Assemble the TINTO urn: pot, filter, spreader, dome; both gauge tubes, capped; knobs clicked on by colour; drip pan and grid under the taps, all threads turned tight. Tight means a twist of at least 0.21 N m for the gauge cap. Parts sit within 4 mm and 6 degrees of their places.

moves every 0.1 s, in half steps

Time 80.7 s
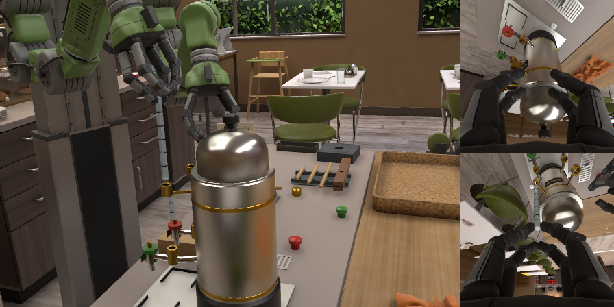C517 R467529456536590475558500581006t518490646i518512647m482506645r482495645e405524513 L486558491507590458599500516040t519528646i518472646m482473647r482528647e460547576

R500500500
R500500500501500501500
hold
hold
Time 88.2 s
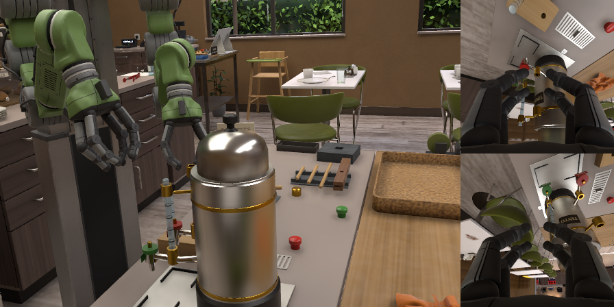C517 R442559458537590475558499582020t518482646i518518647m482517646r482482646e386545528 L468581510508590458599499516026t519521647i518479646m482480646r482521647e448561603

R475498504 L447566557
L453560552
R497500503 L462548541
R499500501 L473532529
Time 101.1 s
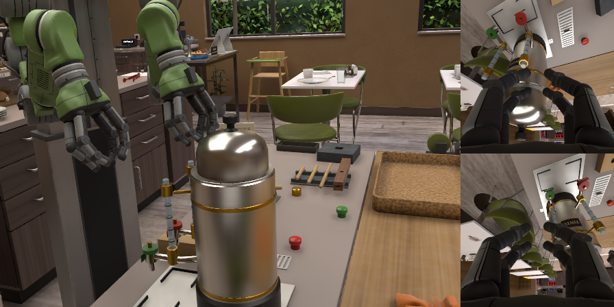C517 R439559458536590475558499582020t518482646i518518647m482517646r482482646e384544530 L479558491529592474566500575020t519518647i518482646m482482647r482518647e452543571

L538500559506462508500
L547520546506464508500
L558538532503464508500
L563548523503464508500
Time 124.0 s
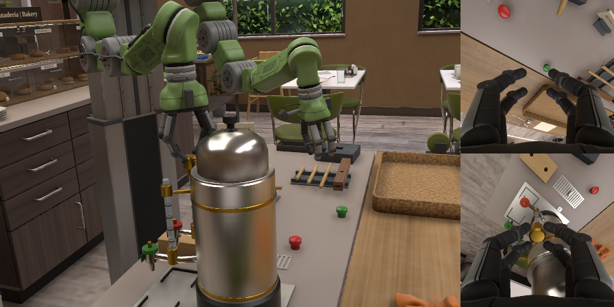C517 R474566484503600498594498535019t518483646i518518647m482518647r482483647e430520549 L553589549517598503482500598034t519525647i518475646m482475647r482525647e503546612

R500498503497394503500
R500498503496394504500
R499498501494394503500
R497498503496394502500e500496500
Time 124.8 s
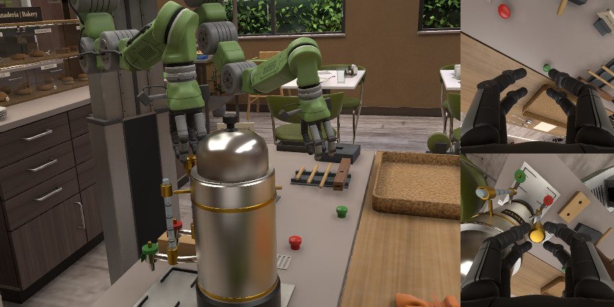C517 R474566484503600497468504595019t518483646i518518647m482518647r482483647e430517550 L553589549517598503482500598034t519525647i518475646m482475647r482525647e503547611

R500496503497394503500e504506496
R499498501494394503500
R497500503494394503500e500502500
R499498504496394504500
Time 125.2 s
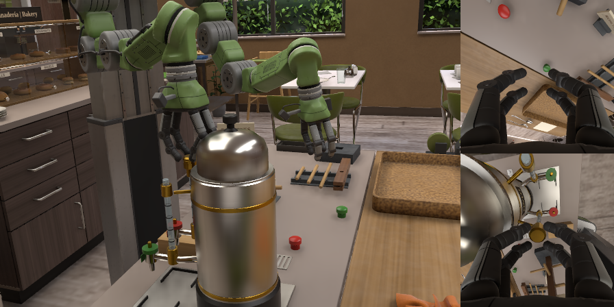C517 R474565484503600496407505537019t518483646i518518647m482518647r482483647e430517550 L553589549517598503482500598034t519525647i518475646m482475647r482525647e503546612

R499502504496394504500e503506497 Le503498497
R500506503497394503500
R499510501497396503500e501504499
R499508501496408502500e501506499
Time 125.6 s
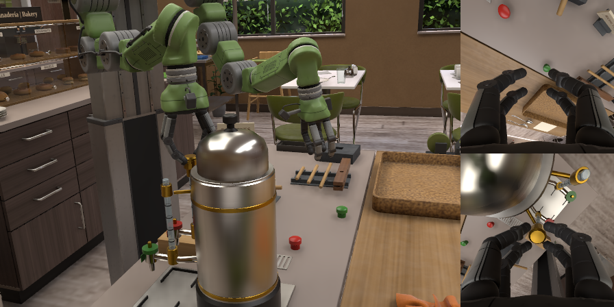C517 R474567484503600497407502463019t518483646i518518647m482518647r482483647e430517550 L553589550517598503482500598034t519525647i518475646m482475647r482525647e503546612

R500508503496424502500e500506500 Le503494497
R500504503496454502500
R500500503499482501500
hold
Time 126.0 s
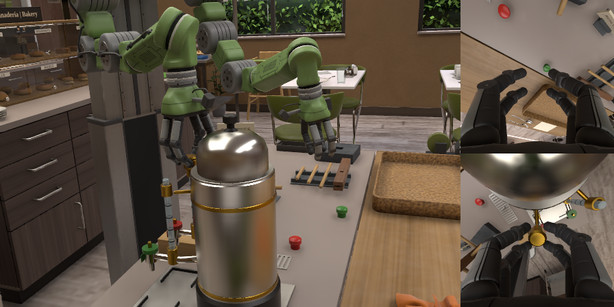C517 R474568484503600496427500432019t518483646i518518647m482518647r482483647e430518550 L553589550517598503482500598034t519525647i518475646m482475647r482525647e503546612

hold
Rt500502500i500497500m500497500r500503500
Rt500504500i500495500m500494500r500506500
Rt500504500i500495500
Rt500504500i500495500m500494500r500506500
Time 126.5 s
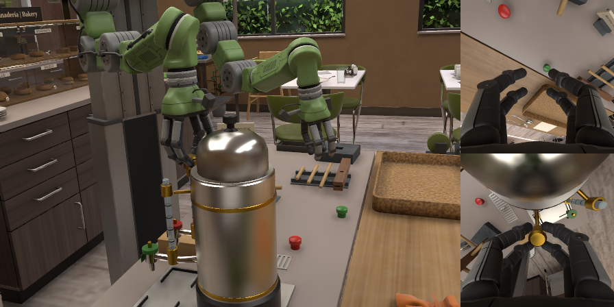C517 R474568484503600496427500432012t518486646i518514647m482514647r482487647e430518550 L553589549517598503482500598034t519525647i518475646m482475647r482525647e503546612

Rt500504501i500494500m500499500r500501500
R499498504500506500500t500505500i500499499
R499498504501532499500t500502498i500495497m500493497r500507497
R497500503503562497500t500506496i500489495m500486494r500513494
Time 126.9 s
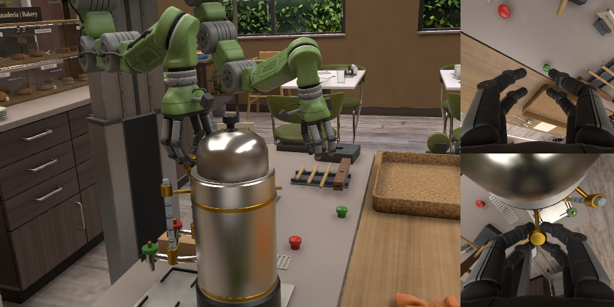C517 R474568484503600496424500435008t518489647i518513647m482513647r482487647e430518550 L553589549517598503482500598034t519525647i518475646m482475647r482525647e503546612

R499498501503588497500t500507496i500486494m500484493r500514494
R500496503501604496500i500488495m500488495r500510496
R500496503503612494500t500507497r500510496
R500496503504614496500t500508496i500488495m500487494r500512495
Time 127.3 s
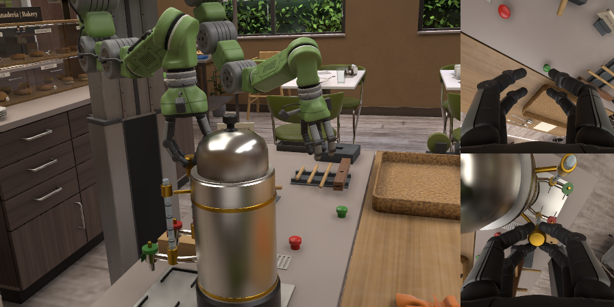C517 R474569484504600496400504505005t519489646i518510646m482509646r482491646e430522550 L553589549517598503482500598034t519525647i518475646m482475647r482525647e503546612

R500496503504612496500t500510496i500486494m500486494r500513494
R500496503504612496500m500485494r500514494
R500496503504612496500i500486494m500485493
R500496503504614496500t499509496
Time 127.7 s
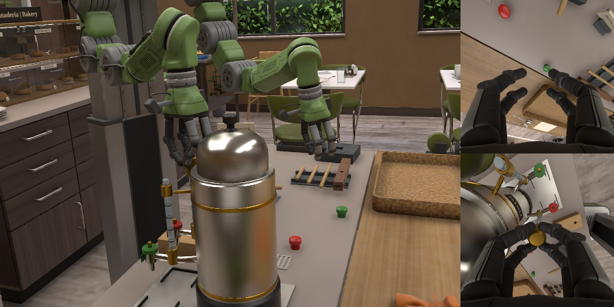C517 R474569484504600496436505576003t519490646i518510646m482509646r482492646e430527549 L553589549517598503482500598034t519525647i518475646m482475647r482525647e503546612

R500496503504614496500
R500496503504612496500
R500496503504612496500
R499496504503612494500
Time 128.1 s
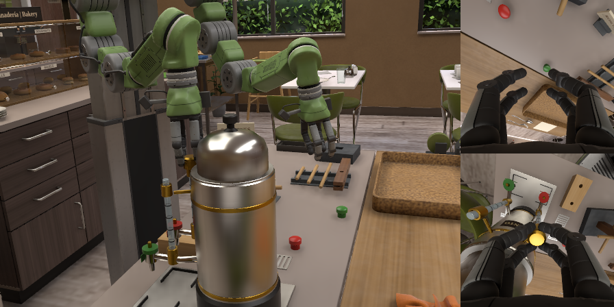C517 R474569484503600496512503599003t519490646i518509646m482508646r482492646e431531548 L553589549517598503482500598034t519525647i518475646m482475647r482525647e503546612

R499496504503612494500
R499496504504612496500e504506493
R499496504504612496500e503494497 Le501498499
R499496504503614494500e503496497
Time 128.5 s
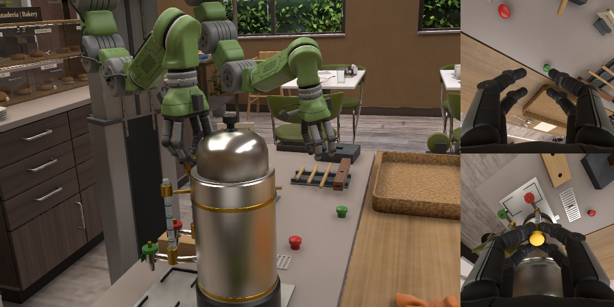C517 R474569484503600496580500560003t519491645i518509645m482508646r482492646e432532547 L553589549517598503482500598034t519525647i518475646m482475647r482525647e503546612

R499496504503614494500e503502497
R499496504503612494500e503502497
R499496504503612494500e503498497
R499496504503612494500
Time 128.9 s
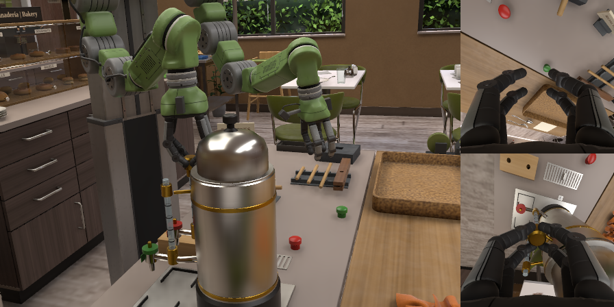C517 R474569484503600496598496482002t519491645i518509646m482508646r482492646e432533547 L553589549517598503482500598034t519525647i518475646m482475647r482525647e503546612

R499496504504612496500e503500497
R499496504504612496500e501496499 Le501496499
R499496504503614494500e501498499
R499496504503612494500
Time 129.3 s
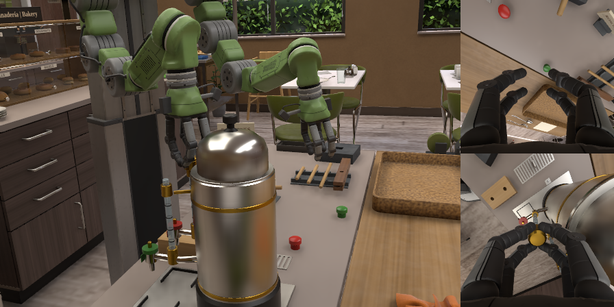C517 R474569484503600496563495422003t519491645i518509646m482508646r482492646e432533547 L553589549517598503482500598034t519525647i518475646m482475647r482525647e503546612

R502496504503600497500e505508494
R502496504503580497500i501486493m501486493r501512494
R500496503500548497500i501486493m501486493r501512494
R500496503t499509496i501486494m501486494r501512495
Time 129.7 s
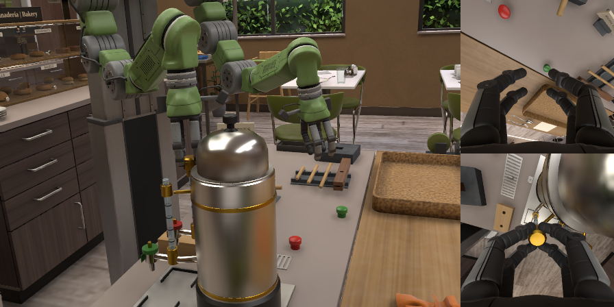C517 R474569484503600496500496400003t519491645i518509646m482508646r482492645e432535546 L553589549517598503482500598034t519525647i518475646m482475647r482525647e503546612

Ri501486494m501486494r501512495
Ri501486494m501486494r501512495
Rt499507497i501489495m501489495r501509496
Rt500502499i500496499m500496499r500503499
Rt500499500i500501500m500501500r500499500
Rt500499500i500501500m500501500r500499500
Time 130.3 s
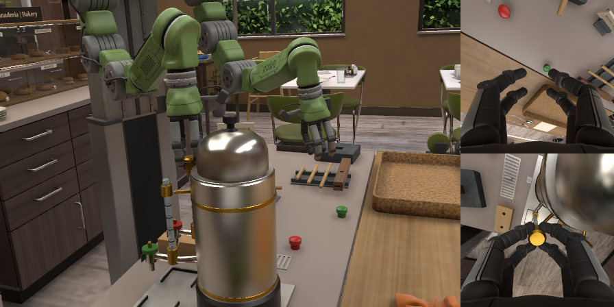C517 R474569484503600496499496400005t519489646i518511647m482509647r482491646e432535546 L553589549517598503482500598034t519525647i518475646m482475647r482525647e503546612

R502496504500496500500t500498500i500502500m500502500r500499500
R500494503500470500500t500498500i500502500m500502500r500498500
R500490503499438501500t500495500i500505499m500506499r500494500
R500486503497410503500t499495500i500505499m500507499r500493500
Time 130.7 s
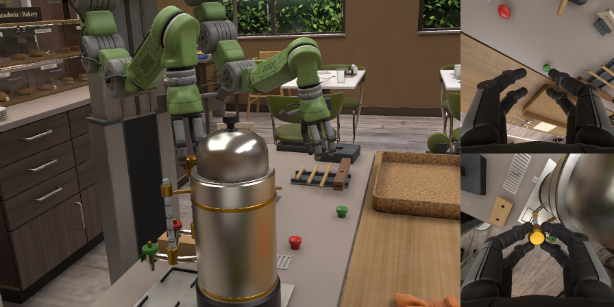C517 R474567484504600496528495404013t519485646i518515646m482514646r482486646e432533546 L553589549517598503482500598034t519525647i518475646m482475647r482525647e503546612

R499486504496394504500i500504500m500507500r500493500e499468504 Le501500499
R499490504496388504500m500503500r500497500
R499494504496388504500t500500501m500500501
R499496501496388504500r500501500
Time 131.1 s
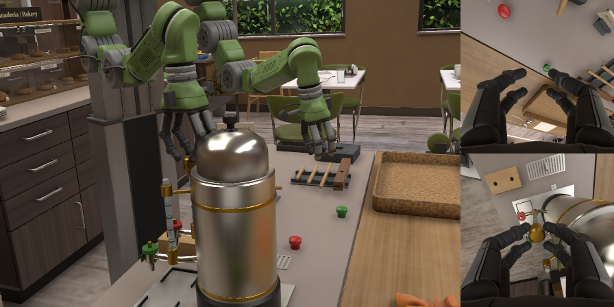C517 R474566484504600496589495454019t518483646i518517646m482518647r482482646e431528548 L553589550517598503482500598034t519525647i518475646m482475647r482525647e503546612

R499498501496388504500
R499498501496386504500
R500498503496386504500
R499498504496388504500t500499500e497476506 Le501500499
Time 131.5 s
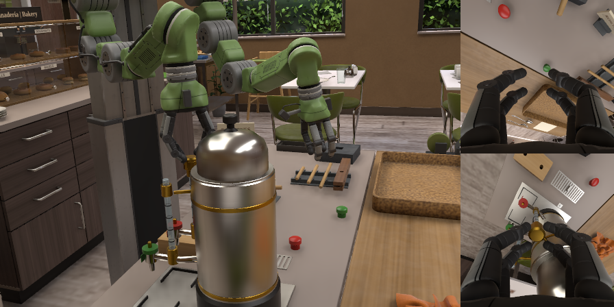C517 R474566484504600496597497524018t518483647i518517646m482517647r482483646e431524548 L553589549517598503482500598034t519525647i518475646m482475647r482525647e503546612

R499498504496388504500
R499498504496388504500
R500498503496388504500
R499498501494386503500
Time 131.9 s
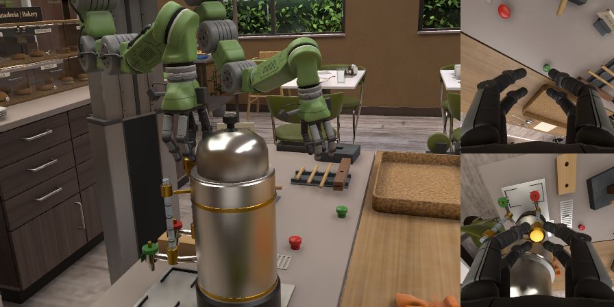C517 R474566484503600496549501587019t518482647i518517646m482517647r482483646e430519549 L553589550517598503482500598034t519525647i518475646m482475647r482525647e503546612

R499498501494386503500
R497500503496388504500
R500498503496388504500e503496497
R500496503496388504500e503504497
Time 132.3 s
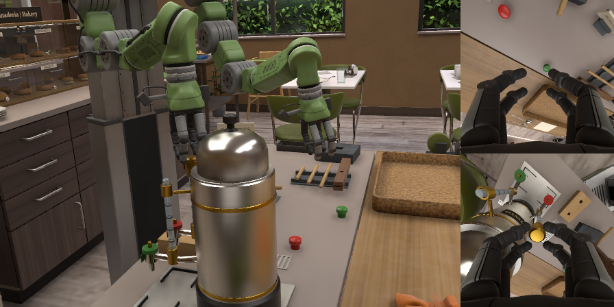C517 R474566484504600496460505592019t518482647i518517646m482517647r482483646e430517550 L553589550517598503482500598034t519525647i518475646m482475647r482525647e503546612

R500498503496388504500e503506497
R499498501496388504500e503502497
R497500503496386504500
R499498504494386503500
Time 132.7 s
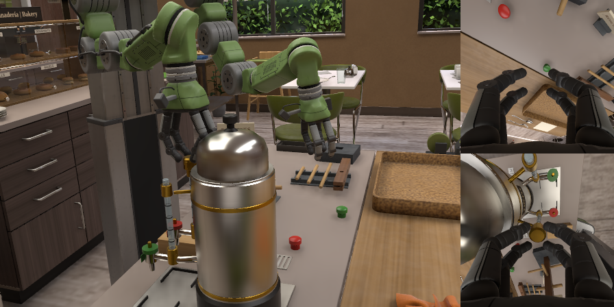C517 R474566484503600497410505543019t518482647i518517646m482517647r482483646e430517550 L553589549517598503482500598034t519525647i518475646m482475647r482525647e503547611

R499500504494388503500
R500504503496388504500e504516496 Le501490499
R499510501496390504500
R499512501496400504500
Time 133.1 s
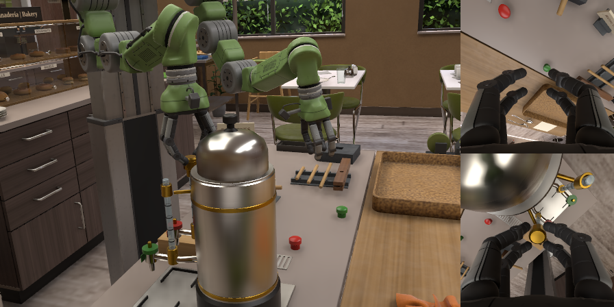C517 R474568484504600496411501455019t518482647i518517646m482517647r482483646e430518550 L553589549517598503482500598034t519525647i518475646m482475647r482525647e503546612

R497510503497418503500
R500502503499452501500
R500500503499482501500e503506497
hold
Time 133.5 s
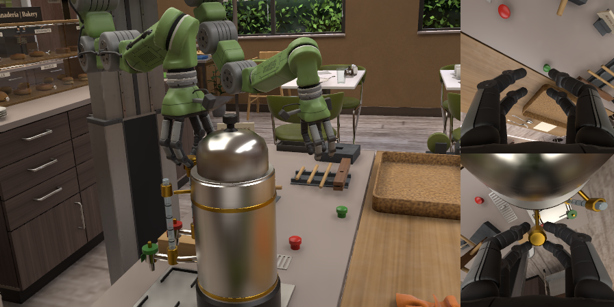C517 R474569484503600496428500431019t518482647i518517646m482517647r482483646e430517550 L553589550517598503482500598034t519525647i518475646m482475647r482525647e503546612

hold
hold
hold
Rt500506499i500495500m500494499r500504500
hold
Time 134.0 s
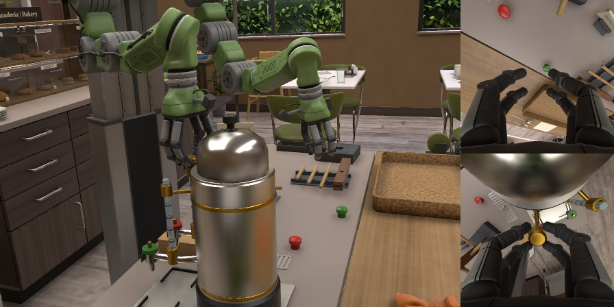C517 R474569484503600496428500431014t518485646i518515647m482515647r482484646e430518550 L553589549517598503482500598034t519525647i518475646m482475647r482525647e503546612

Rt500505500i500495500m500495500r500504500
Rt500504500i500495500m500501500r500504500
Rt500499500i500495500m500501500r500504500
R499498504500506500500i500500499r500504500
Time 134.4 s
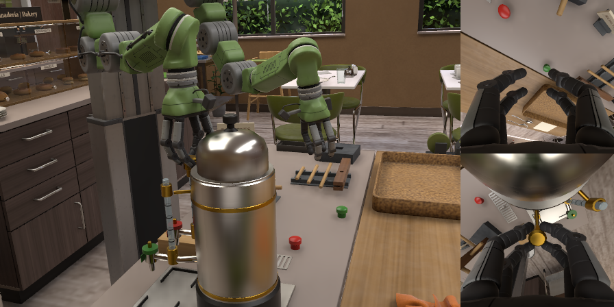C517 R474569484503600496427500431008t518487647i518512647m482514647r482488647e430518550 L553589549517598503482500598034t519525647i518475646m482475647r482525647e503546612

R497498503501532499500t500503499i500496498m500496499r500502499
R499498501501562496500t500508497i500490495m500490496r500508496
R499498501501588496500t500512496i500484494m500484494r500513494
R499498504504604496500t500509497i500487495m500487495
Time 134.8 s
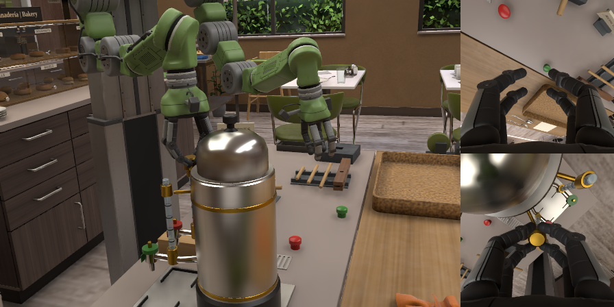C517 R474569484503600496404502474001t519491645i518508646m482510645r482491645e430520550 L553589549517598503482500598034t519525647i518475646m482475647r482525647e503546612

R499496504504612496500t500506498i500490496m500491497r500510496
R500496503504614496500t499507497i500488495m500490496r500512495
R500498503504614496500t499508496i500487494m500489495r500513494
R500496503504612496500i500486493m500487494r500514493
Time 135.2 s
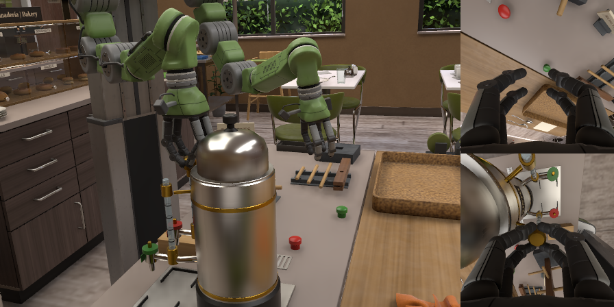C517 R474569484504600496415505553000t519492645i518508645m482510646r482491646e430524549 L553589549517598503482500598034t519525647i518475646m482475647r482525647e503546612

R500496503504612496500t499509496i500485493m500486494r500515493
R500496503504612496500r500514494
R500496503504614496500
R500498503504614496500
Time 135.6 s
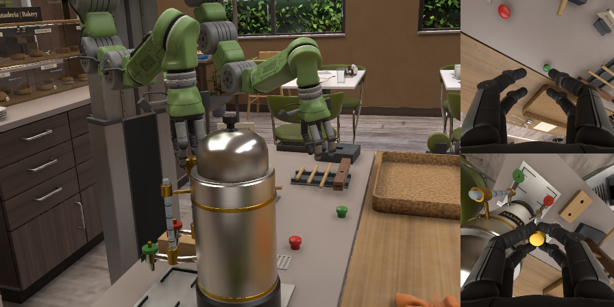C517 R474569484503600496471504595000t519492645i518508645m482509646r482491646e431529548 L553589549517598503482500598034t519525647i518475646m482475647r482525647e503546612

R500498503503612494500
R500498503503612494500
R500498503504612496500
R500498503504612496500e504506493
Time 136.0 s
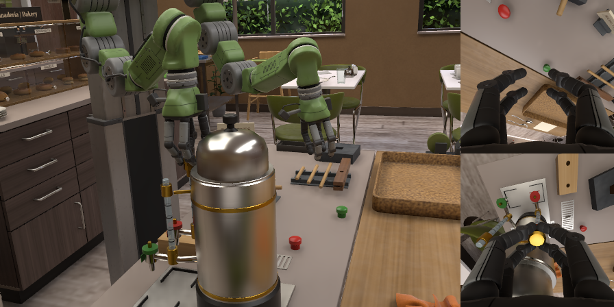C517 R474569484503600496558501582000t519492645i518507645m482509646r482490646e432533547 L553589549517598503482500598034t519525647i518475646m482475647r482525647e503546612

R500498503503614494500e501500499
R499496501503614494500i500486494r500515492
R499496501503612494500e501504496
R499496501503612494500e501500499
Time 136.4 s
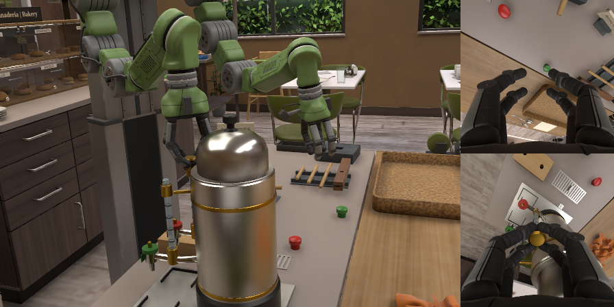C517 R474569484503600497599498513000t519492645i518508645m482509646r482491646e432533547 L553589549517598503482500598034t519525647i518475646m482475647r482525647e503546612

R500496503503614494500e501500499
R500496503503612494500e501502499
R499496504503612494500e501500499
R499496504501614496500e501498499
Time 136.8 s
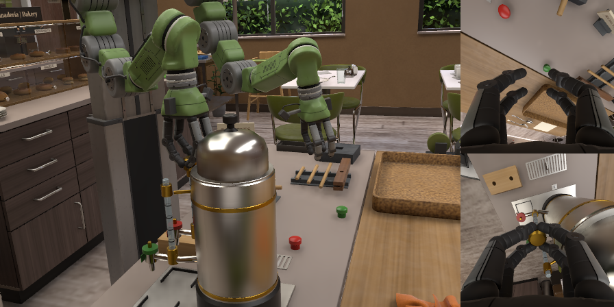C517 R474569484504600497578495437000t519492645i518508646m482509646r482491645e432533547 L553589549517598503482500598034t519525647i518475646m482475647r482525647e503546612

R500496503503614497500e503502497
R499496504504610496500e503502497
R499496504503600494500
R500496503501582496500e504506496
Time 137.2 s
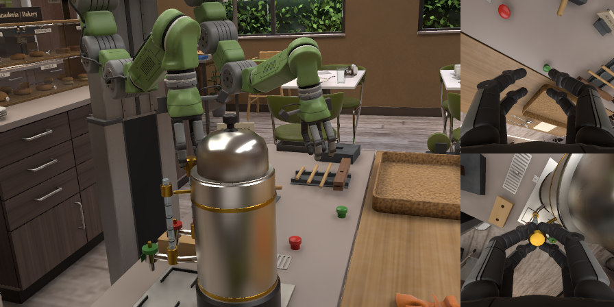C517 R474569484504600496513496401000t519492645i518508646m482509646r482491645e432534547 L553589549517598503482500598034t519525647i518475646m482475647r482525647e503546612

R500496503501548499500
R499496504500518500500t499507497i500488494m500489494r500512494
Rt499505498i501490496m501491496r501510496
R499496504499500499500
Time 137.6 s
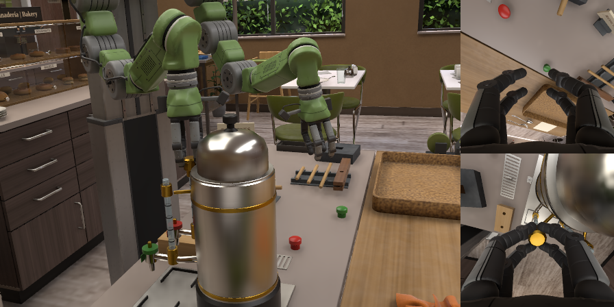C517 R474569484503600496499496400000t519492646i518508646m482509646r482491645e432534547 L553589549517598503482500598034t519525647i518475646m482475647r482525647e503546612

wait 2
Rt499504498i500492496m500493497r500507497
Rt500501499i500497499m500498499r500502499
Rt500499500i500501500m500501500r500499500
R500496503500496500500t500499500i500501500m500501500r500499500
R500492503499470501500t500498500i500502500m500501500r500498500
